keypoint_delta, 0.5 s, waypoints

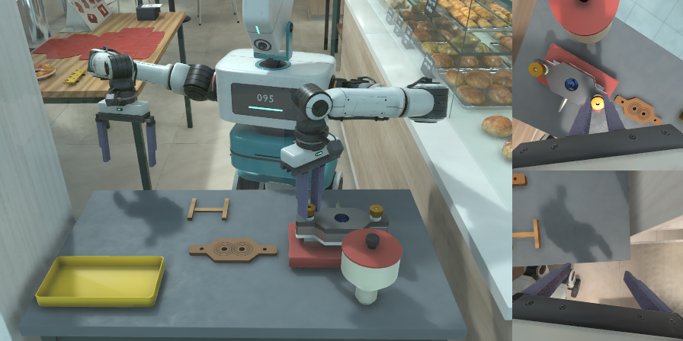R -373 694 1213, -3 99 -13, -97 0 23, 128. L 101 663 919, 0 100 0, -81 0 -58, 27. Base. Camera 788, -1 52 85, 100 3 0

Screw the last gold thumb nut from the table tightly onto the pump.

R500500500 L499500501481500551519500446 B500500500
